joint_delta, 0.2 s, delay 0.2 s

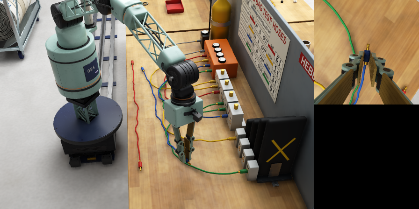R joints 24 60 51 -7 59 8, 1023 -476 888, 12 -16 -98, -48 -87 9, 13. Torso joints 34. Base. Camera 1419 -1261 1895, -41 64 -65, 86 51 -4

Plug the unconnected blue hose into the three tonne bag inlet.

R474495517504466350487 B500500500
